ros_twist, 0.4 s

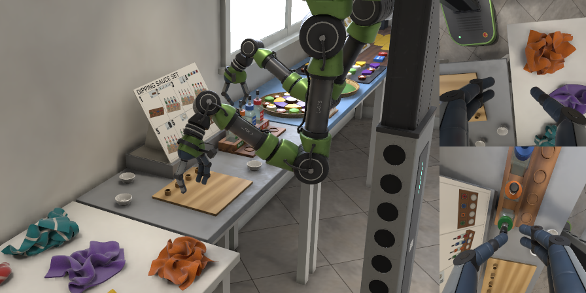R 604 -270 201, -3 -1 -100, -94 -34 3, 18, tips 0 -16 144, 12 19 147, -12 19 147. L 387 400 197, 0 0 -100, 17 99 0, 59, tips 0 38 145, 12 -38 146, -12 -38 146. Base. Camera -435 1652 968, 46 -79 -40, -87 -50 -1

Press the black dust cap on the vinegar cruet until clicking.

right_twist: {linear: {x: -0.002, y: -0.001, z: 0.097}, angular: {x: 0.00, y: 0.00, z: 0.09}}
right_gripper: {position: 0.089}
right_thumb: {thumb_x: 0.000, thumb_y: -0.092, thumb_z: -0.012}
right_index: {index_x: 0.000, index_y: 0.050, index_z: 0.000}
right_middle: {middle_x: 0.000, middle_y: 0.052, middle_z: 0.000}
left_twist: {linear: {x: 0.001, y: -0.002, z: 0.000}, angular: {x: 0.00, y: 0.00, z: 0.00}}
left_gripper: {position: 0.059}
left_thumb: {thumb_x: 0.000, thumb_y: 0.000, thumb_z: 0.000}
left_index: {index_x: 0.000, index_y: 0.000, index_z: 0.000}
left_middle: {middle_x: 0.000, middle_y: 0.000, middle_z: 0.000}
cmd_vel: {linear: {x: 0.000, y: 0.000}, angular: {z: 0.000}}
